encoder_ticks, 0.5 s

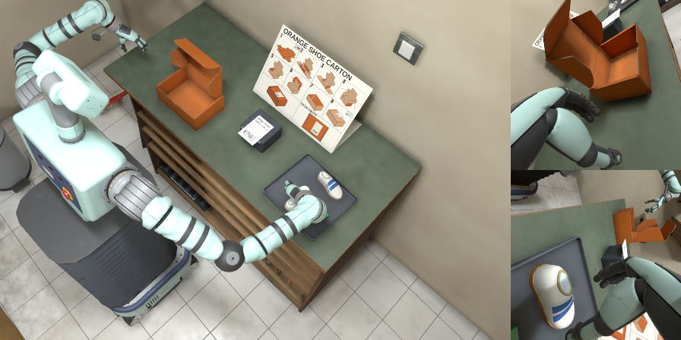R joints 21 62 0 72 131 -90 -91, 500 -474 77, 53 2 -85, -3 100 0, 71, tips 12 -3 105, 18 81 106, 3 81 105. L joints 23 67 -2 104 115 -90 -1, 467 352 162, 0 1 -100, -65 76 0, 52, tips 13 -7 104, 18 -72 105, 3 -72 105. Torso joints 245. Base. Camera -123 -795 1503, 36 30 -88, 70 -72 4
2282,2754,2046,2864,3540,1025,1017,71,12,-3,105,18,81,106,3,81,105,2313,2811,2028,3236,3354,1023,2040,52,13,-7,104,18,-72,105,3,-72,105,245,0,0,2048

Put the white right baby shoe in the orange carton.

2286,2704,2038,2811,3501,1043,959,62,12,1,105,18,77,106,3,76,105,2313,2811,2028,3236,3354,1023,2040,52,13,-7,104,18,-72,105,3,-72,105,245,0,0,2048
